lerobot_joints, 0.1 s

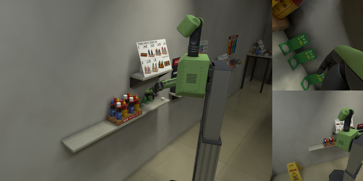R joints -25 57 105 -53 45, 387 -521 102, -1 -47 -88, 96 -25 12, 33, tips 15 14 124, 15 80 125, 6 44 74, -10 40 66. Torso joints 822. Base. Camera 81 1209 844, 23 -91 -36, -97 -25 2
{"j1.pos": -25.1, "j2.pos": 57.2, "j3.pos": 105.1, "j4.pos": -53.4, "j5.pos": 45.0, "grip.pos": 34, "thumb_x.pos": 14.9, "thumb_y.pos": 14.0, "thumb_z.pos": 124.4, "index_x.pos": 14.7, "index_y.pos": 79.8, "index_z.pos": 125.1, "middle_x.pos": 6.5, "middle_y.pos": 43.8, "middle_z.pos": 73.8, "ring_x.pos": -9.7, "ring_y.pos": 40.5, "ring_z.pos": 66.1, "t1.pos": 821.9, "forward.pos": 0.0, "left.pos": 0.0, "turn_left.pos": 0.0}

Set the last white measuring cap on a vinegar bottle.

{"j1.pos": -26.9, "j2.pos": 59.6, "j3.pos": 96.7, "j4.pos": -47.1, "j5.pos": 50.3, "grip.pos": 34, "thumb_x.pos": 14.9, "thumb_y.pos": 14.1, "thumb_z.pos": 124.4, "index_x.pos": 14.7, "index_y.pos": 79.9, "index_z.pos": 125.1, "middle_x.pos": 6.5, "middle_y.pos": 43.8, "middle_z.pos": 73.9, "ring_x.pos": -9.7, "ring_y.pos": 40.5, "ring_z.pos": 66.2, "t1.pos": 822.0, "forward.pos": -0.2, "left.pos": 0.0, "turn_left.pos": 0.0}
